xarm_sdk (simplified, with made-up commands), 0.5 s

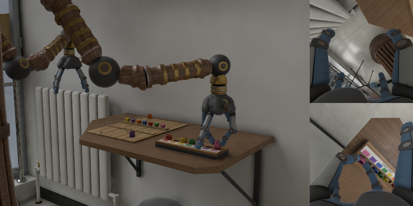R 364 -825 58, 0 -1 -100, 18 98 -1, 19, tips 0 -19 179, 137 0 165, 0 20 179, -136 0 165. L 592 84 175, 0 0 -100, 0 -100 0, 195, tips 0 110 179, 110 0 179, 0 -110 179, -110 0 179. Camera -939 -1261 432, 87 47 -17, 48 -88 0
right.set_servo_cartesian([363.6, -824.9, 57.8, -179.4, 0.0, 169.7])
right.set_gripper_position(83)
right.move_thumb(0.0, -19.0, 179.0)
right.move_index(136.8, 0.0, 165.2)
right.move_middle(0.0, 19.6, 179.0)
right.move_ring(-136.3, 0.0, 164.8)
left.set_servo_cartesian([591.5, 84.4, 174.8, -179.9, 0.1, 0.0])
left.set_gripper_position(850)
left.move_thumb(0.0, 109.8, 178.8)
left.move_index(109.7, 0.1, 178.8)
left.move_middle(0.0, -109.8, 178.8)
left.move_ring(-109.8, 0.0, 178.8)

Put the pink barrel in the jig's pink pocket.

right.set_servo_cartesian([363.2, -825.2, 49.7, -179.3, 0.1, 169.7])
right.set_gripper_position(17)
right.move_thumb(0.0, -16.4, 177.5)
right.move_index(137.3, 0.0, 164.4)
right.move_middle(0.0, 16.4, 177.7)
right.move_ring(-136.8, 0.0, 164.9)
left.set_servo_cartesian([591.5, 84.6, 174.9, -179.9, 0.1, 0.0])
